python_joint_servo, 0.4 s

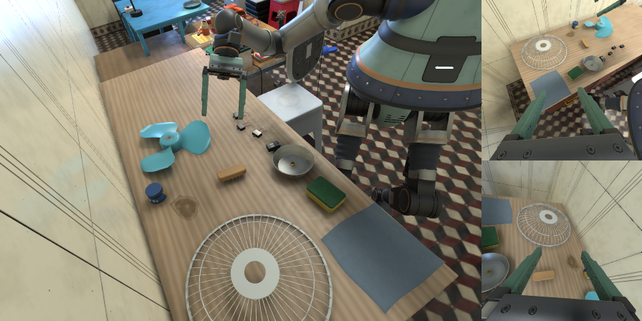R joints -35 39 68 124 82 -76 138, 334 -498 262, 79 9 -61, 33 -89 30, 80. L joints 57 29 -36 123 -100 92 6, 390 23 322, 17 -65 -74, -94 -33 7, 64. Torso joints 235. Camera 790 -279 647, -61 -26 -75, -27 96 -11
right.servo_j([-0.613, 0.683, 1.186, 2.168, 1.428, -1.320, 2.408])
right.gripper.move(0.080)
left.servo_j([0.986, 0.511, -0.622, 2.139, -1.741, 1.607, 0.102])
left.gripper.move(0.064)
torso.move(0.235)

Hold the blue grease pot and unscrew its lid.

right.servo_j([-0.529, 0.577, 1.014, 2.081, 1.155, -1.105, 2.540])
left.servo_j([1.056, 0.408, -0.788, 2.066, -1.839, 1.616, -0.122])
